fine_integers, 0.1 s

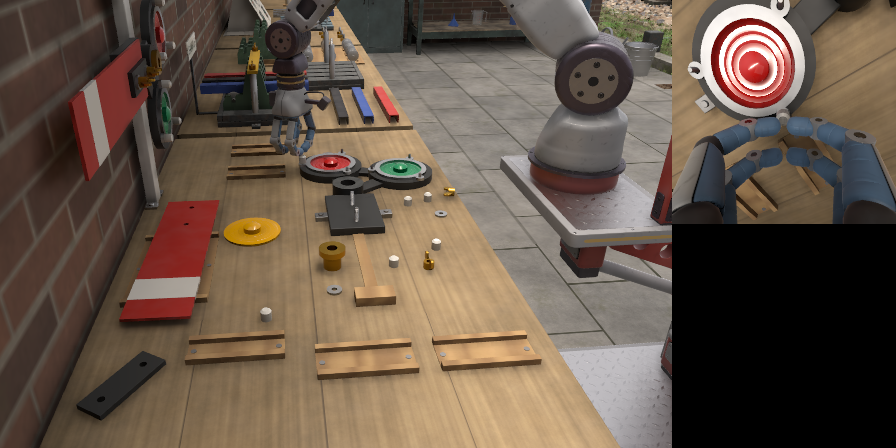R 814 -241 44, -1 1 -100, 50 87 0, 5, tips 19 -11 131, 18 11 130, -18 10 130, -18 -10 130. Base. Camera 833 1011 522, -8 -88 -47, -100 9 -1
81433,-24070,4441,-8083,-30244,-57,543,1856,-1054,13061,1842,1089,13049,-1842,974,13044,-1842,-974,13039,0,0,0

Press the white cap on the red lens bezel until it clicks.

81432,-24069,3941,-8082,-30240,-59,0,1856,-654,13061,1842,589,13049,-1842,474,13044,-1842,-474,13039,-5,-4,1
